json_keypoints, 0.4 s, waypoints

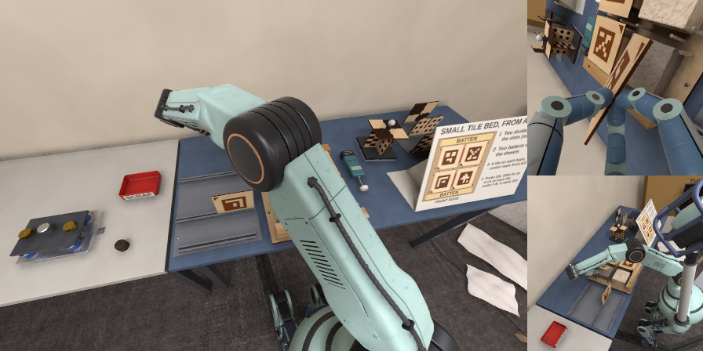R 491 129 198, -8 -81 -59, 22 56 -80, 0, tips 0 -11 146, 6 4 146, -5 4 146. Base. Head -12 53. Camera 49 195 627, 59 -12 -79, -20 -98 0
{"arm": {"points": [500.0, 225.4, 268.0, 488.7, 122.9, 205.9, 493.1, 134.3, 189.6], "thumb": [0.0, -10.7, 146.5], "index": [6.1, 4.1, 145.8], "middle": [-5.0, 4.3, 145.8]}, "base": [0.0, 0.0, 0.000], "head": [-0.201, 0.918]}

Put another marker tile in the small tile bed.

{"arm": {"points": [493.6, 199.6, 190.5, 482.8, 88.6, 144.9, 483.0, 97.8, 127.1], "thumb": [0.0, 2.4, 139.7], "index": [-8.7, -5.5, 135.8], "middle": [9.0, -4.9, 135.7]}, "base": [0.1, -0.2, 0.000], "head": [-0.204, 0.917]}
